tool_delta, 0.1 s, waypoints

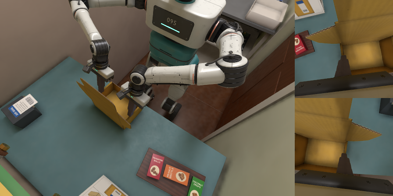R -210 699 425, -15 97 -20, -79 0 62, 0. L -45 699 293, -16 97 -20, -78 0 62, 0. Base. Camera 794, 5 88 48, 100 -6 0

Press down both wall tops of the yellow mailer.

R499500516500499500501 L495500517500498500503 B500500500
